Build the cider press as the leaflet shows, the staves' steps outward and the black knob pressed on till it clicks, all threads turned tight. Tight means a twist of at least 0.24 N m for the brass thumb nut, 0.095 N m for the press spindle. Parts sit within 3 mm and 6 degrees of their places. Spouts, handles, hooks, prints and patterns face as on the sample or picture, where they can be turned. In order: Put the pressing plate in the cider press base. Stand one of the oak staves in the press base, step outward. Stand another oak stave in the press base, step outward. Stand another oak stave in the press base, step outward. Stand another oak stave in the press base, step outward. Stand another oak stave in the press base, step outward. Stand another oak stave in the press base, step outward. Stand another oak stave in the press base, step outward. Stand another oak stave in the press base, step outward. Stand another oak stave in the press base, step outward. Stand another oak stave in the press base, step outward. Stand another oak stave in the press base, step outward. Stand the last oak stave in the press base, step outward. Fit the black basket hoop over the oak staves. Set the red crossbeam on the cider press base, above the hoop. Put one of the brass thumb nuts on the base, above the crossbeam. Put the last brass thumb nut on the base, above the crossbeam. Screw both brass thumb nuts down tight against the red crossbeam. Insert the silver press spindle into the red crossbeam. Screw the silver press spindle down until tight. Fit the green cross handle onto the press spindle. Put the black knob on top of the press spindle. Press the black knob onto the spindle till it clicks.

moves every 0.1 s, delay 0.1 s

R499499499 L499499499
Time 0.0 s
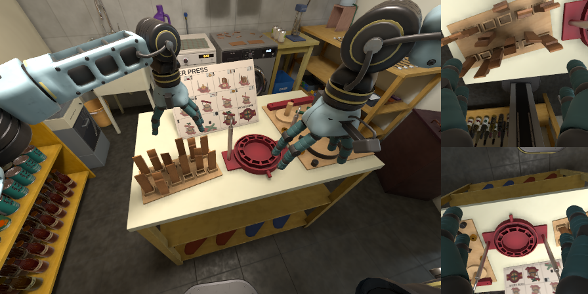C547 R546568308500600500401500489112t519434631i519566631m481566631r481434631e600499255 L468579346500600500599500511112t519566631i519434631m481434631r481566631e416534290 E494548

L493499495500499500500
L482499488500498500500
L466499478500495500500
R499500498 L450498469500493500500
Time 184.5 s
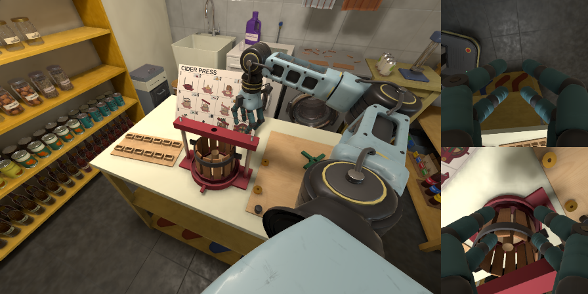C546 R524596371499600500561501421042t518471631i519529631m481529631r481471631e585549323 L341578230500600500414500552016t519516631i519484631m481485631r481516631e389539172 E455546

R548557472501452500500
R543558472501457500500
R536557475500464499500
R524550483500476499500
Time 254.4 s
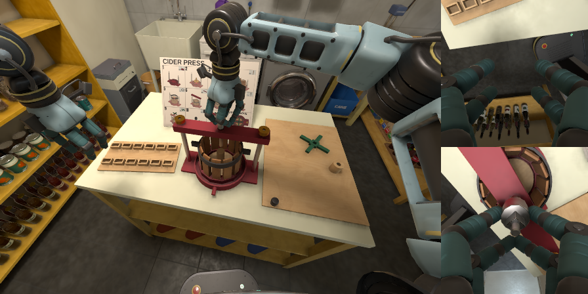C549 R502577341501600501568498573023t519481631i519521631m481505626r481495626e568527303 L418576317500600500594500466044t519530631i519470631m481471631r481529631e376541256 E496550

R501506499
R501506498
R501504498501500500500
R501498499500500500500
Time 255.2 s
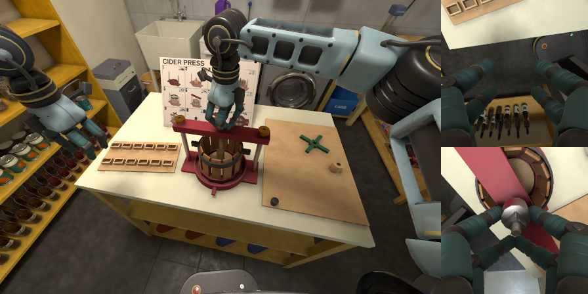C549 R502579341501600501568499573023t519481631i519521631m481505626r481495626e568528303 L418576317500600500594500466044t519530631i519470631m481471631r481529631e376541256 E496550

hold
R497499497501523500500t500524489i500461477m500481488r500520488
R494499495501546500500t500528486i500457472m500477484r500524484
R491499495501566500500m500476483r500524483
R490499496500572500500i500456471r500524483
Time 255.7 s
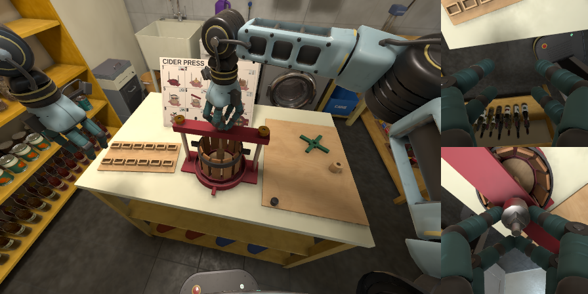C549 R501579341501600501586498551023t518482631i519521631m481505626r481495626e568528303 L418576317500600500594500466044t519530631i519470631m481471631r481529631e376541256 E496550

R489499499500574500500
R489499501500574500500e483492499
R490499504500574500500e483491498
R491499506500574500500
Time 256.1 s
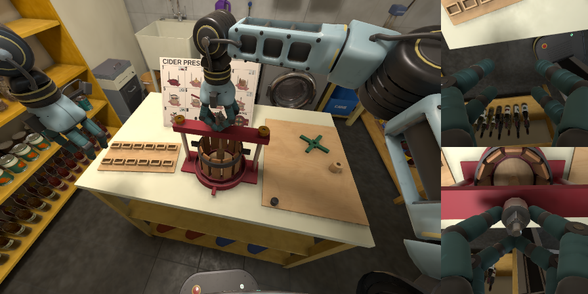C549 R497579341502600500595498470023t518482631i519521631m481505626r481495626e564526303 L418576317500600500594500466044t519530631i519470631m481471631r481529631e376541256 E496550

R493499508501574500500
R495499509501574500500
R497499510501574500500
R499499511500574500500
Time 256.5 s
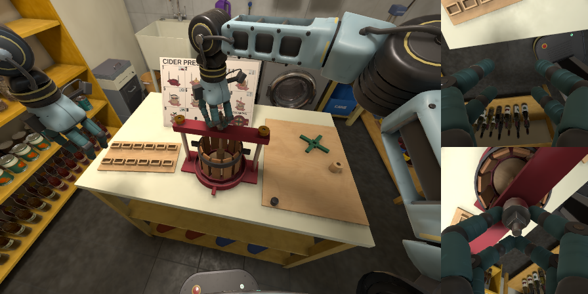C549 R495579343501600499541499409023t519482631i519521631m481505626r481495626e559523302 L418576317500600500594500466044t519530631i519470631m481471631r481529631e376541256 E496550

R502499511500574500500
R504499510500574500500
R507499509500574500500e496492497
R508499508500573500500
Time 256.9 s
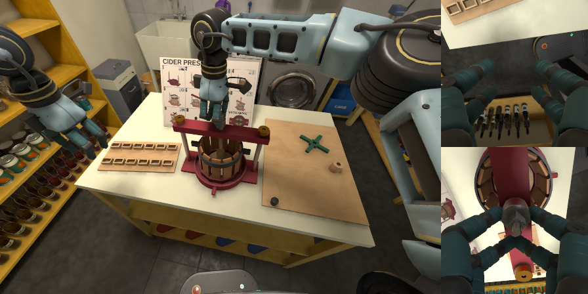C549 R495580347500600499460499408023t519482631i519521631m481505626r481495626e557522302 L418576317500600500594500466044t519530631i519470631m481471631r481529631e376541256 E496550

R510499506500574500500
R511499504500574500500
R512499502500574500500
R512499500500570500500
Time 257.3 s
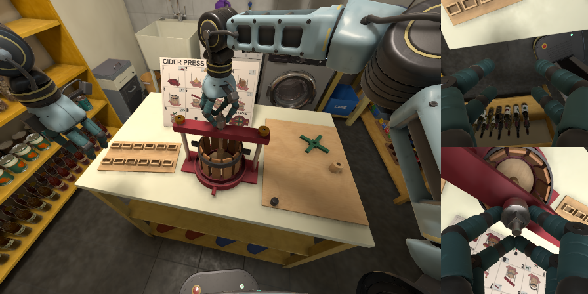C549 R498580349499600500405498469023t519482631i519521631m481505626r481495626e557519300 L418576317500600500594500466044t519530631i519470631m481471631r481529631e376541256 E496550

R509499499500551500500
hold
hold
hold
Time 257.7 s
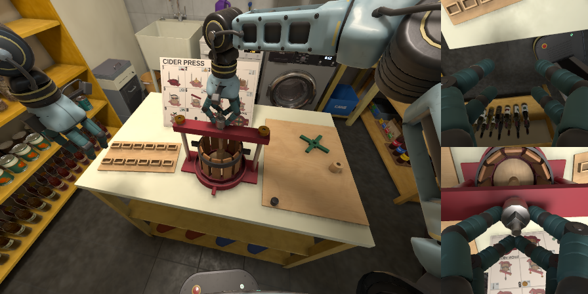C549 R500580349499600501403499522023t519482631i519521631m481505626r481495626e559516299 L418576317500600500594500466044t519530631i519470631m481471631r481529631e376541256 E496550

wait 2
R502498499500502500500
R502499499500503500500t500521491i500464480m500481488r500519488
R502499499500501500500t500507498i500487496m500493497r500507497
R500499500500494500500t500499500i500501500m500501500r500499500
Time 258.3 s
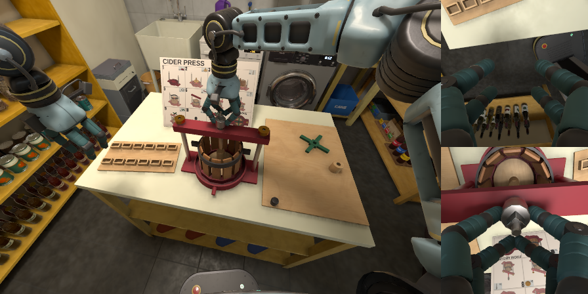C549 R500580349499600501403499525023t519482631i519521631m481505626r481495626e559515298 L418576317500600500594500466044t519530631i519470631m481471631r481529631e376541256 E496550

R497499500500472500500t500497500i500503500m500503500r500497500
R494500500500450500500t500496500i500505500m500505500r500495500
R492500499500434500500t500492500i500508500m500514503r500486503
R491500497500427500500i500506500m500515504r500484504
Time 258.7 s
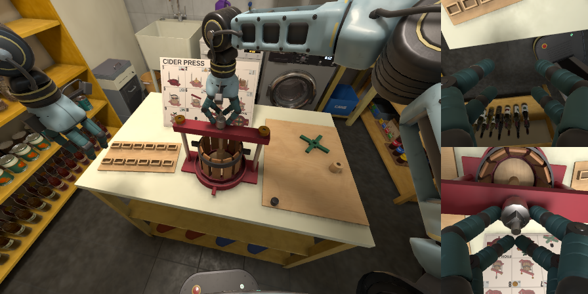C549 R499580349499600500400499502030t519478631i519524631m481509626r481492626e558517299 L418576317500600500594500466044t519530631i519470631m481471631r481529631e376541256 E496550

R491500495500425500500t500497500i500501500m500514504r500485504e493510505
R492500492500424500500m500509502r500490502
R493500490500424500500m500506501r500494501
R495500489500425500500
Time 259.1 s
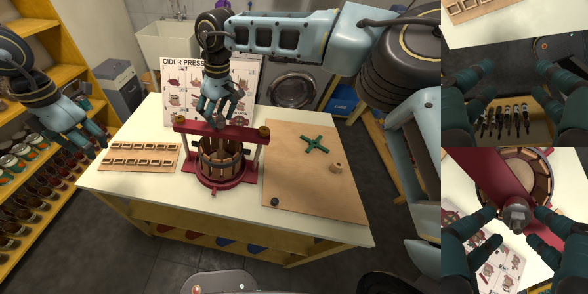C549 R496580348500600499432499427040t519472631i519528631m481524630r481476630e557520301 L418576317500600500594500466044t519530631i519470631m481471631r481529631e377541256 E496550

R498499489500425500500m500502501
R500499488500425500500
R502499488500425500500
R504500488500424500500
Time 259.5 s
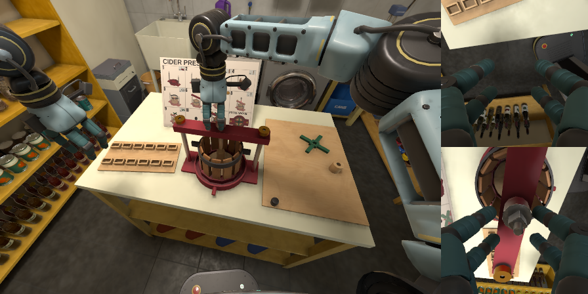C549 R495580345501600499510499401039t519473631i519528632m481527631r481473631e558523302 L418576317500600500594500466044t519530631i519470631m481471631r481529631e377541256 E496550

R507500489500424500500e510504501
R509500490499424500500
R510499492499425500500
R511499494500425500500
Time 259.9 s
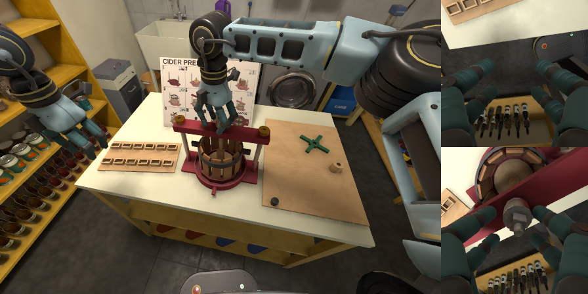C549 R496580342502600500582498443039t519473631i519528632m481527631r481473631e562524302 L418576317500600500594499466044t519530631i519470631m481471631r481529631e377541256 E496550

R512499497500425500500
R513500499500425500500
R513499501500425500500
R512500503500424500500e509506501
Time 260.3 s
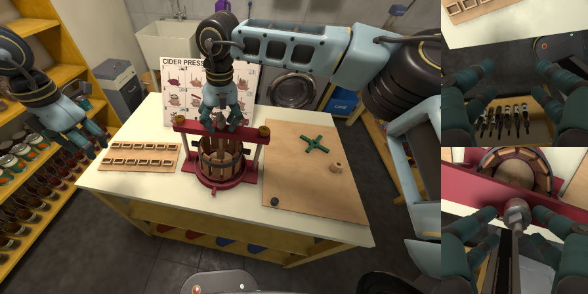C549 R499580341502600501597498524039t519473631i519528632m481527631r481473631e566527303 L418576317500600500594499466044t519530631i519470631m481471631r481529631e376541256 E496550

R510499506500424500500
R508500507500424500500
R506499509500425500500
R505500510500425500500
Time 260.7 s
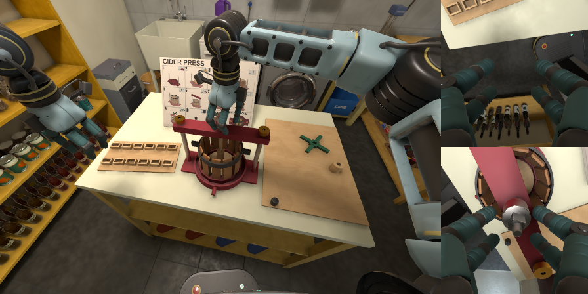C549 R502580342501600502545498589039t519473631i519528632m481527631r481473631e569529303 L418576317500600500594500466044t519530631i519470631m481471631r481529631e376541256 E496550

R502499510500425500500
R500500509500428500500t500506500i500493500m500494500r500505501
R499499506500446500500t500512500i500487500m500488500r500511501
R499500503500472500500t500512500i500487500m500487500r500512500
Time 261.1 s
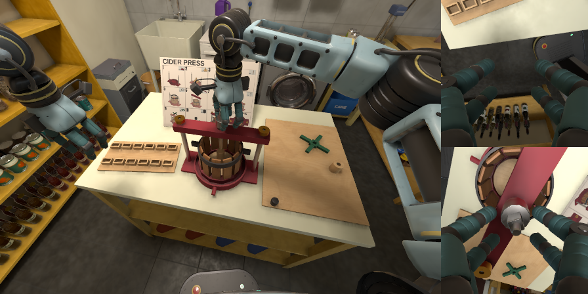C549 R503580346499600502463498593036t519474631i519526632m481526631r481474631e568533304 L418576317500600500594500466044t519530631i519470631m481471631r481529631e376541256 E496550

R501500497500510500500t500502500i500495499m500496499r500503499
R503500492500543500500t500510495i500479491m500484493r500516493e503494498
R503501489500565500500t500521489i500465480m500472483r500528483
R502500487500575500500t500527485i500458473m500466477r500534477
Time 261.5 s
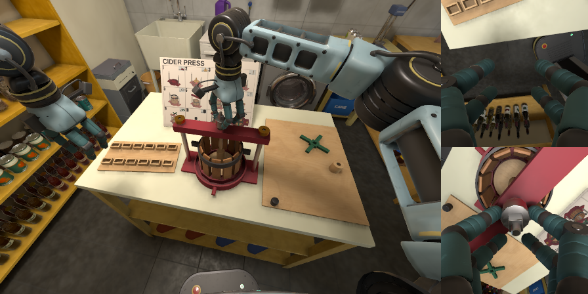C549 R503580346499600501456498590025t519480631i519522632m481515630r481484630e568533304 L418576317500600500594500466044t519530631i519470631m481471631r481529631e376541256 E496550

R499499487500577500500t500526487i500460475m500477484r500523484
R497499487500578500500t500529486i500457473m500476483r500525483
R494499489500577500500
R492499490500577500500e491489498
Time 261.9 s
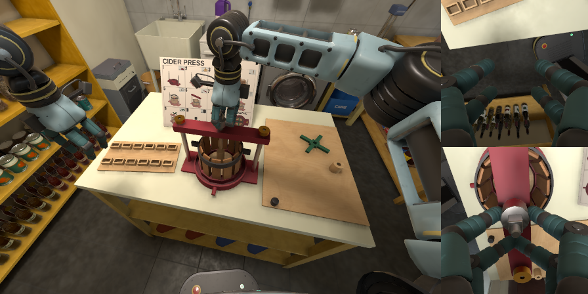C549 R503580343501600502539498592023t519481630i519520631m481505625r481495625e569530303 L418576317500600500594500466044t519530631i519470631m481471631r481529631e376541255 E496550

R490499492500577500500
R489499495500578500500
R489499498500578500500
R489499500500578501500
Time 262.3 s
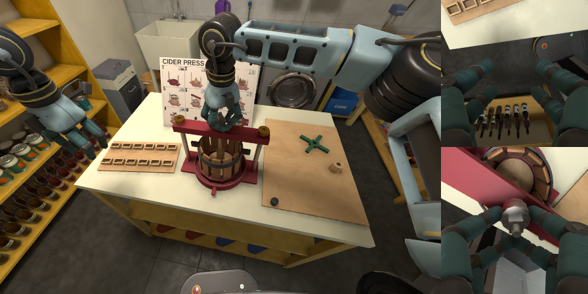C549 R500580340502600501596498529023t519482630i519521631m481505625r481495625e566527303 L418576317500600500594500466044t519530631i519470631m481471631r481529631e376541255 E496550

R489499503501577501500
R490499505501577500500
R492499507501577500500
R494499509501578500500e485493498
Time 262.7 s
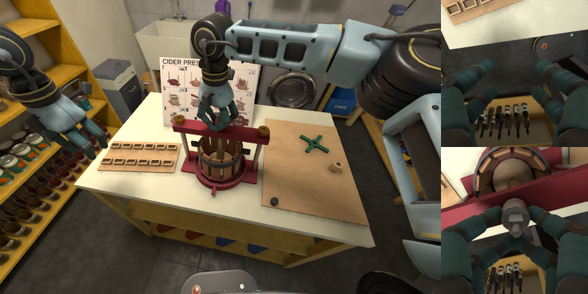C549 R496580341502600499583498445023t519481630i519521631m481505625r481495625e561525303 L418576317500600500594500466044t519530631i519470631m481471631r481529631e376541256 E496550

R496499511501578501500
R498499511501577500500
R501499511501577500500
R504499511501577500500
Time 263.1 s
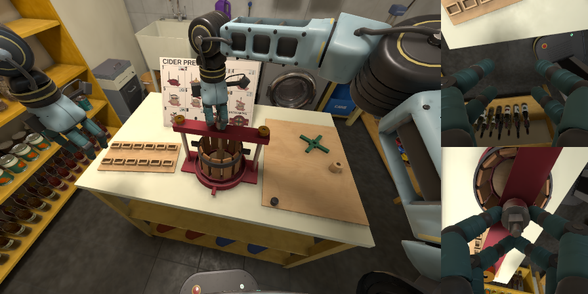C549 R495581345501600498510498401023t519482630i519521631m481505625r481495625e558523302 L418576317500600500594500466044t519530631i519470631m481471631r481529631e376541256 E496550

R506499510501578500500
R509499509501578500500
R510499507501578500500e502489495
R512499505501577500500e503487494
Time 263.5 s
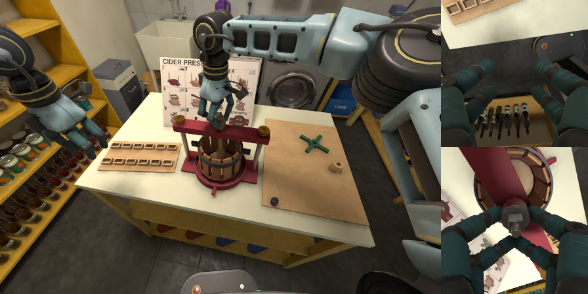C549 R496581348499600498430498429023t519481630i519520631m481505625r481495625e557521302 L418576317500600500594500466044t519530631i519470631m481471631r481529631e376541256 E496550

R512499502501577500500
R512499500500573500500
R509499499500553500500
R506499499500530500500
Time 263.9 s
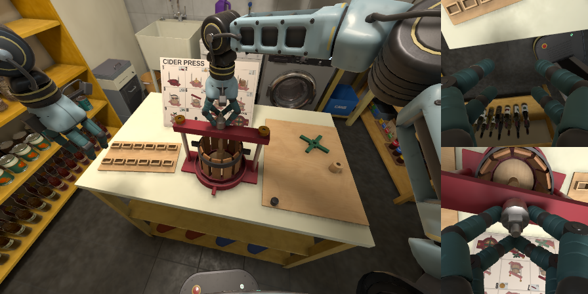C549 R499581349498600500400498507023t519481630i519520631m481505625r481495625e559517299 L418576317500600500594500466044t519530631i519470631m481471631r481529631e376541256 E496550

hold
hold
hold
hold
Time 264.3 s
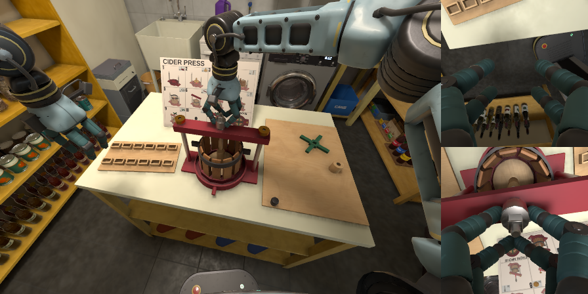C549 R501581349499600501406498533023t519481630i519520631m481505625r481495625e559515299 L418576317500600500594500466044t519530631i519470631m481471631r481529631e377541256 E496550

R502499500500502500500
R502499500500503500500t499521491i500465481m500481488r500519488
R502499500500501500500t500508498i500487496m500493497r500507497
R501499500500493500500t500499500i500501500m500501500r500499500
R498499501500472500500t500497500i500503500m500503500r500497500
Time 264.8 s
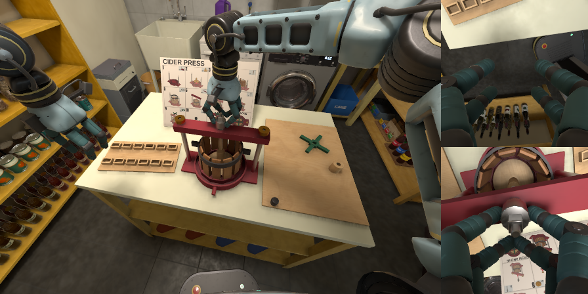C549 R501581349499600501406498535024t519481630i519521631m481505626r481495626e559515298 L418576317500600500594500466044t519530631i519470631m481471631r481529631e377541256 E496550

R494499502500449500500t500495500i500505500m500504500r500495500
R492500501500432500500t500492500i500506499m500514503r500486503
R490500498500425500500m500516504r500484504
R490500495500424500500t500498501i500502500m500515504r500486504
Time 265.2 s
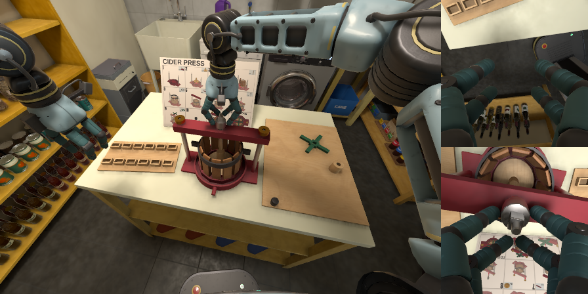C549 R499581349499600500400499491034t519475631i519526632m481510627r481489627e558518300 L418576317500600500594500466044t519530631i519470631m481471631r481529631e376541256 E496550

R491499493500423500500m500510502r500491502
R493499491500423500500m500506501r500495501
R495499490500423500500m500503501r500497501e499506502
R497500488500423501500m500502501r500498501e501505502
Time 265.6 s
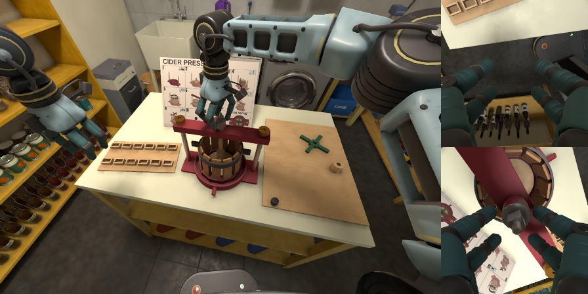C549 R496581348500600498442499418039t519473631i519528631m481525630r481475630e557522302 L418576317500600500594500466044t519530631i519470631m481471631r481529631e377541256 E496550

R499500487500423501500
R501499487500423501500r500499500
R504499488500424500500
R507499489500424500500
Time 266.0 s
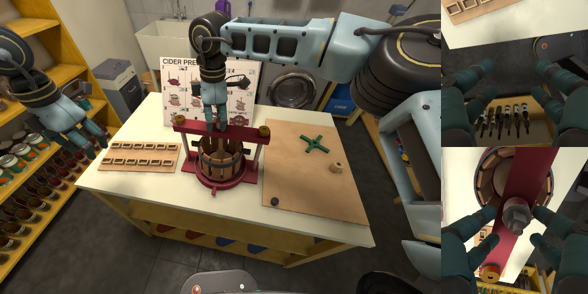C549 R495581344501600499526498403038t519473631i519528631m481527631r481473631e558523302 L418576317500600500594500466044t519530631i519470631m481471631r481529631e377541256 E496550

R508500490500424500500
R510500492500423500500
R511500494500423500500e513506501
R513499496500423500500e513505501
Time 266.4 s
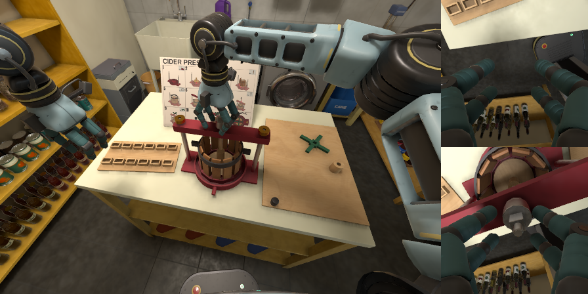C549 R496581341502600500590498457038t519473631i519528631m481527631r481473631e562526303 L418576317500600500594499466044t519530631i519470631m481471631r481529631e377541256 E496550

R513499498500423500500e512506501
R513500501500423500500e512508501
R512500503500423500500
R510499506500423500500
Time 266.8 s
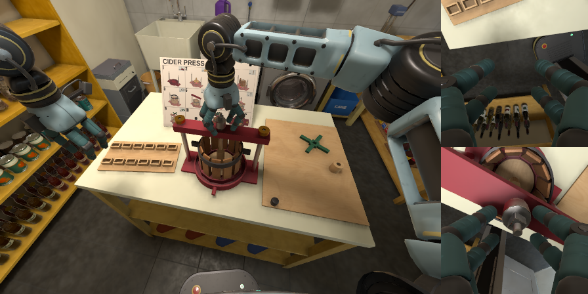C549 R500581341502600502591498542038t519473631i519528631m481527631r481473631e567528303 L418576317500600500594500466044t519530631i519470631m481471631r481529631e376541256 E496550

R508499508500423500500
R506500509500423500500
R505500510500424500500
R502500510500423500500
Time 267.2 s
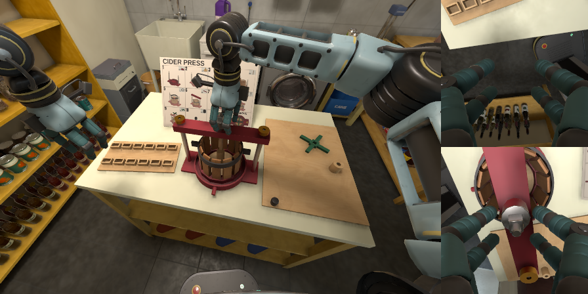C549 R503580343500600502526498596038t519473631i519528631m481527631r481473631e569531304 L418576317500600500594500466044t519530631i519470631m481471631r481529631e376541256 E496550

R500499509500427500500t500507500i500493500m500494500r500506500e492505503
R499499506500445500500t500513500i500487500m500488500r500512500
R500499503500471500500t500513500i500487500m500488500r500512500
R502500497500510500500t500502499i500497499m500492500r500508500
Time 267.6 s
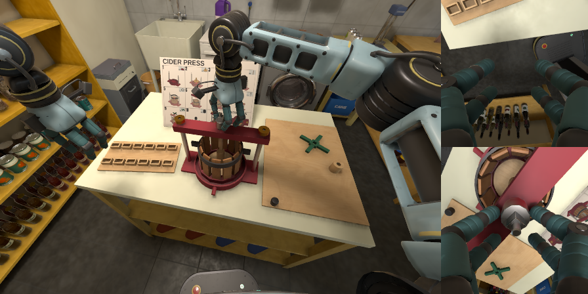C549 R503581347499600501448498585028t519479632i519523632m481523631r481477631e568533304 L418576317500600500594500466044t519530631i519470631m481471631r481529631e376541256 E496550

R503500493500543500500t500511495i500481493m500487495r500512495
R503501489501566500500t500522489i500466482m500474485r500525486
R501500488500575500500t500529484i500456472m500466476r500533476
R499500487500577500500i500458473m500475482r500525482e500491498
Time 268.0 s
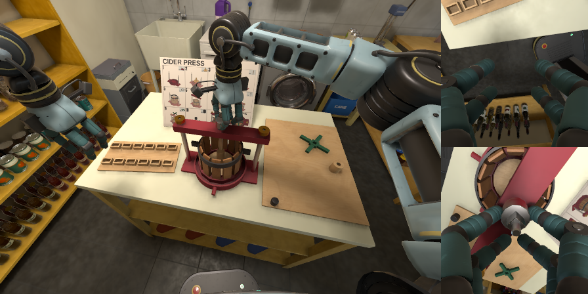C549 R503581345499600502474498597024t519481631i519521632m481507627r481493627e569533304 L418576317500600500594500466044t519530631i519470631m481471631r481529631e376541256 E496550

R496500488500578500500t499530484i500456472m500476483r500525483
R494499490500578500500
R492499491500578500500t500530485
R491499493500577500500
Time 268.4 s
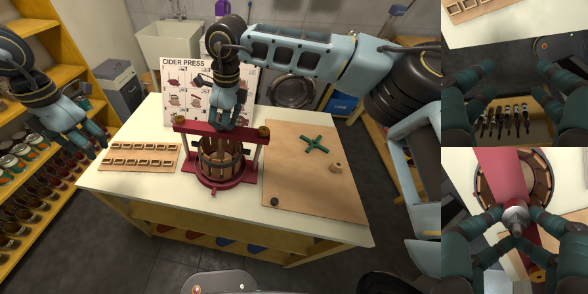C549 R502581342501600502558498581023t518482630i519521631m481505626r481495626e569530304 L418576317500600500594500466044t519530631i519470631m481471631r481529631e376541256 E496550

R490500496500577500500
R489500498500577500500e485492499
R489500501501578500500e484491498
R490500504501578500500
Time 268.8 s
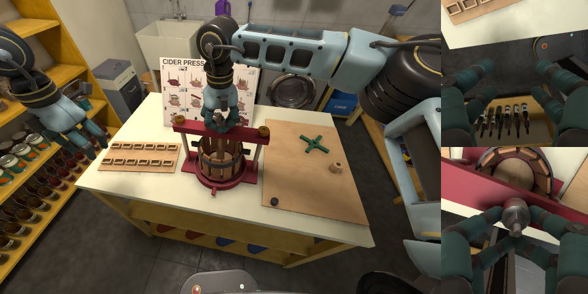C549 R499581340502600500600498508023t519482630i519521631m481505626r481495626e565528303 L418576317500600500594500466044t519530631i519470631m481471631r481529631e376541256 E496550

R491500506501578501500
R492499508501577501500
R494499510501577501500
R497499511500577500500
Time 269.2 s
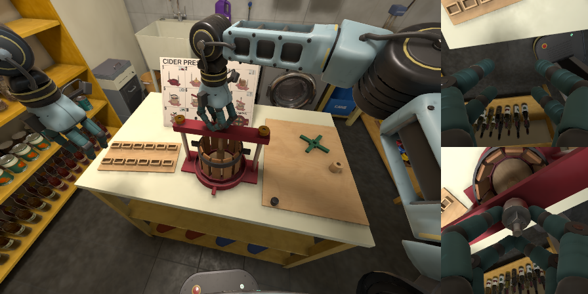C549 R495581342502600499569498428023t519482630i519521631m481505626r481495626e560525303 L418576317500600500594500466044t519530631i519470631m481471631r481529631e376541256 E496550

R499500511500577500500
R502500511501577500500e493493497
R505499511501577500500e496492497
R507499509501578500500e498490496
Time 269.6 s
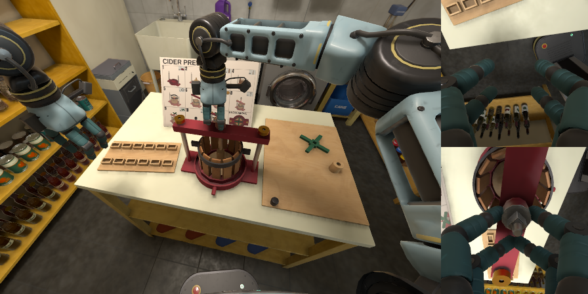C549 R495581346501600498489498401023t519482630i519521631m481505626r481495626e557524302 L418576317500600500594500466044t519530631i519470631m481471631r481529631e376541256 E496550

R509499508501578500500
R511499506501578500500
R512499504501577500500
R512499501500577500500
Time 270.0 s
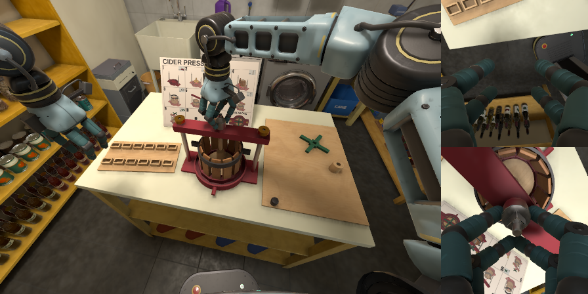C549 R497582349499600499416499446023t519482631i519521631m481505626r481495626e557521301 L418576317500600500594500466044t519530631i519470631m481471631r481529631e376541256 E496550

R512499499500573500500
R509500498500553500500
R505499498500530500500
hold
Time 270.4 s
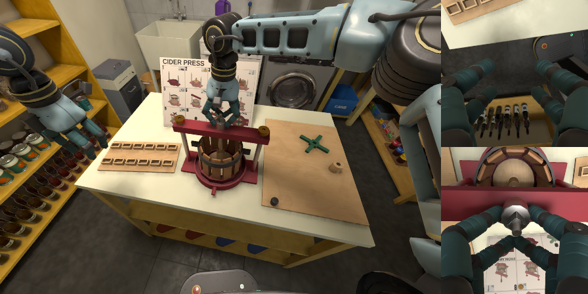C549 R500582349498600501403498523023t519482631i519521631m481505626r481495626e559517299 L418576317500600500594500466044t519530631i519470631m481471631r481529631e376541256 E496550

hold
R501499500
hold
R501499500500500500500
R501499500500502500500
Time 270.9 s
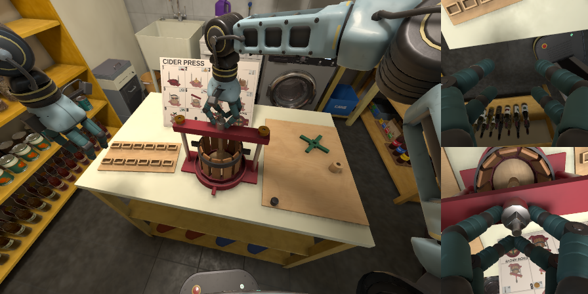C549 R501582349498600501406498533023t519482631i519521631m481505626r481495626e560516299 L418576317500600500594500466044t519530631i519470631m481471631r481529631e376541256 E496550

Rt500516494i500474489m500487492r500513492
R501499500500499500500t500501500i500501500m500501500r500501500
R499499500500484500500t500498500i500502500m500502500r500498500
R495499501500460500500t500496500i500504500m500504501r500496501
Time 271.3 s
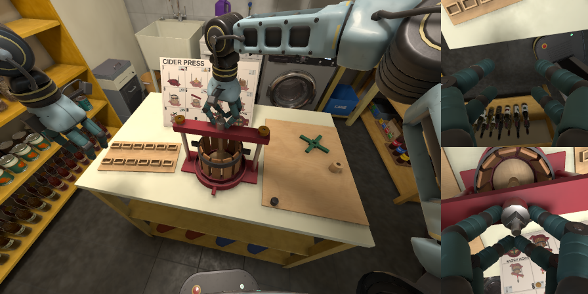C549 R501582349499600500406499534026t519480631i519522632m481506626r481494626e559516299 L418576317500600500594500466044t519530631i519470631m481471631r481529631e376541256 E496550

R492500501500439500500t500492499i500508499m500512502r500488502
R490500499500428500500t499492499m500515503r500485503
R491500497500424500500t499495500i500502500m500515504r500485504
R491499494500423500500t500499501i500499500m500511503r500489503
